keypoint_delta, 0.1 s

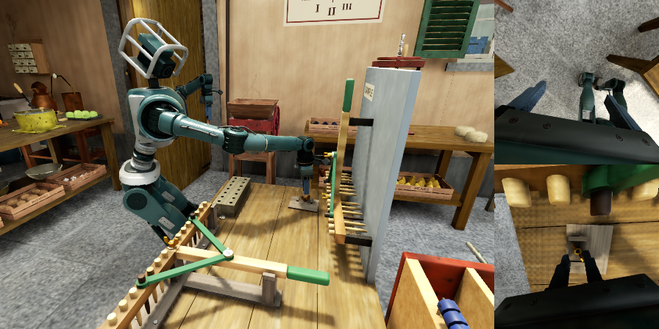R 250 511 988, 10 99 -1, -8 -1 -100, 26. L -234 293 1541, 0 100 0, 28 0 -96, 110. Base. Camera 571, 0 37 93, 100 1 0

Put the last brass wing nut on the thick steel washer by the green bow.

R500503500500499500500499500 B500500500
